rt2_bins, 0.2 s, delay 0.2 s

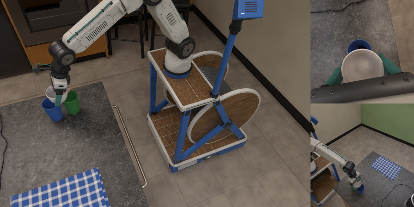R 927 142 128, 37 1 -93, 4 -100 0, 85. Camera 816 959 938, -26 -59 -77, -93 38 3

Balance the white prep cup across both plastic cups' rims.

0 128 128 128 128 128 128 1
